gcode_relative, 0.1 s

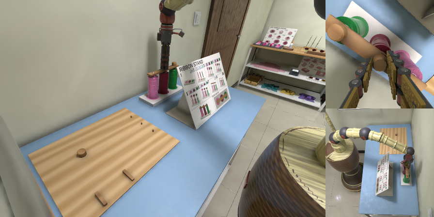R 764 -328 979, 0 0 -100, -55 84 0, 27. Base. Camera 288 416 1262, 44 -70 -55, -83 -56 5

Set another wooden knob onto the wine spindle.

G91 G1 X0.0 Y0.0 Z0.0 A0.0 B0.0 C-13.0 S17.7
